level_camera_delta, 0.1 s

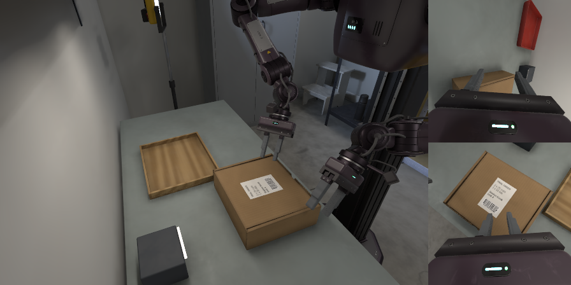R 149 494 630, -28 83 -48, -86 0 50, 31. L 234 491 407, -57 72 -39, -68 -68 -26, 70. Base. Camera 647, -4 56 82, 100 6 0

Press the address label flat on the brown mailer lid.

R491486552500500500533 L500500500 B500500500
